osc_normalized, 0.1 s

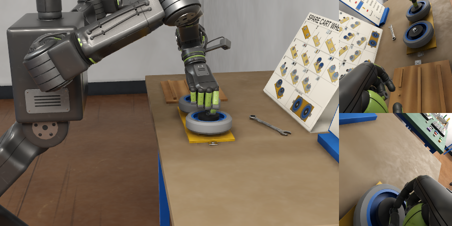R 426 -65 48, 1 1 -100, 21 -98 0, 2, tips 17 34 106, 18 58 108, 7 45 62, -10 43 55, -22 42 51. L 425 369 120, -1 -1 -100, -50 86 0, 11, tips 17 -28 106, 17 -66 108, 6 -44 74, -9 -40 66, -21 -39 59. Base. Camera 206 -1454 508, 8 95 -31, 100 -9 -2

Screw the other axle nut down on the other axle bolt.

[-0.002, 0.002, -0.001, -0.001, -0.002, -0.168, 1.00, 0.000, 0.000, 0.000, 0.000, 0.000, 0.000, 0.000, 0.000, 0.000, 0.000, 0.000, 0.000, 0.000, 0.000, 0.000, 0.000, 0.000, 0.000, 0.000, 0.000, 0.000, 0.76, 0.000, 0.000, 0.000, 0.000, 0.000, 0.000, 0.000, 0.000, 0.000, 0.000, 0.000, 0.000, 0.000, 0.000, 0.000, 0.000, 0.000, 0.000]
